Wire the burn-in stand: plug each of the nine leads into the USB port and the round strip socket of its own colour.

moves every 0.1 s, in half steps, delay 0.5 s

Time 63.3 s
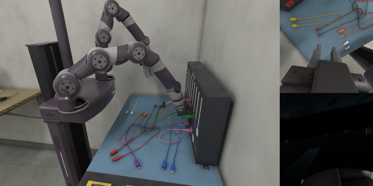C523 R562628433536593494484500401015e494523422 L513578506514597480420500440030e458473501

hold
R498496500
R490482500500502500500
R482464501500506500500
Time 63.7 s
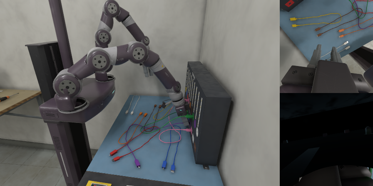C523 R562628433536593494483500401026e494523422 L513578506515597480420500440030e458473501

R474448499500516500500
R472438495500526500500
R476430488500532500500
R481426478500536500500
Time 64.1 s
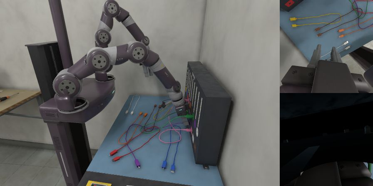C523 R561627433536593494483500401026e494523422 L513578506515597480420500440030e458473501

R483426471500538502500
R480432462500538502500
R476444451500538500500
R470456440500538500500
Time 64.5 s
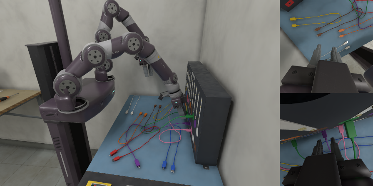C523 R556615433535593489469500405026e489514423 L513578506515597480420500440030e458473501

R466470429500538502500
R464482427500536502500
R465490425498538502500
R465498425498538502500
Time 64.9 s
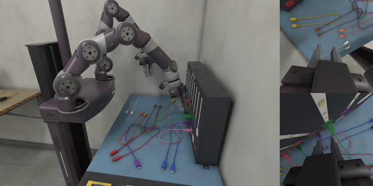C523 R553600426531593480444501417026e483504421 L513578506514597480420500440030e458473501

R464506427500538500500
R466512427500536500500
R466522427498536500500
R470530432498538500500
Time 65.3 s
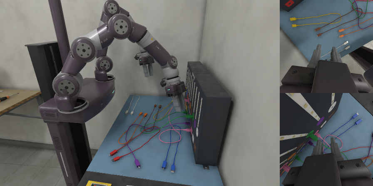C523 R546595412524593472423500436026e479498415 L513578506515597480420500440030e458473501

R475540437500536500500
R480548442500536500500
R483554448498536500500e537534476 Le500502500
R484560452498536500500
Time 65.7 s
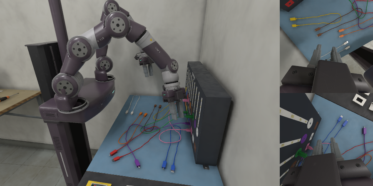C523 R539597395515593466408500460026e478496409 L513578506515597480420500440030e458473501

R487562457500534500500
R489560461500534500500
R490558466500532500500
R491552472498528498500
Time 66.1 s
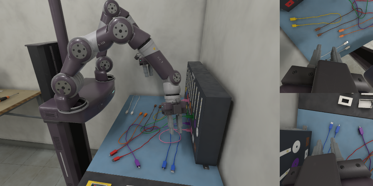C523 R534606382504593463401500488026e482501403 L513578506515597480420500440030e458473501

R493542482498522498500
R495534491500516500500
R499524496500510500500
R498516500
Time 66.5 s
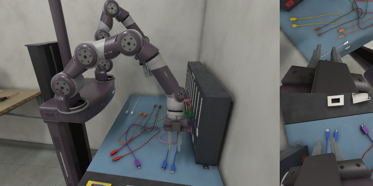C523 R531620373494593463401499514026e490511397 L513578506515597480420500440030e458474501

hold
R498500500500500498500
hold
hold
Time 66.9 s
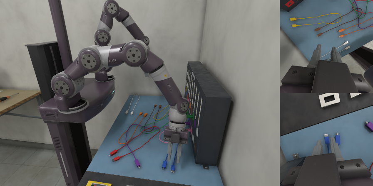C523 R530630369488593464405499530026e494520394 L513578506515597480420500440030e458474501

R501508504
R503518509
R501522506
R499522504
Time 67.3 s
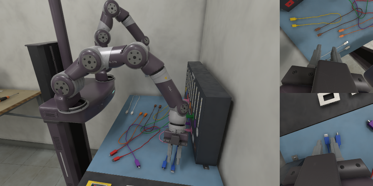C523 R530631369488593465405500531026e495522394 L513578506515597480420500440030e458474501

R498518502
R498514500500500500500
R500510500
R500508500
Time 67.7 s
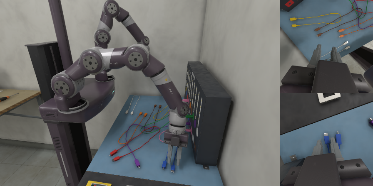C523 R531634370488593464405500531026e496524395 L513578506515597480420500440030e458474501

R498504500
hold
R498500500500500500474
hold
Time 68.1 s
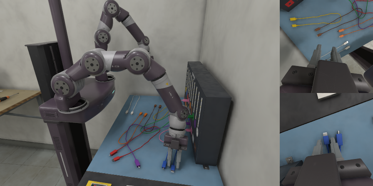C523 R531638371488593464405500531026e497528395 L513578506515597480420500440030e458474501

hold
hold
hold
hold
R498482498
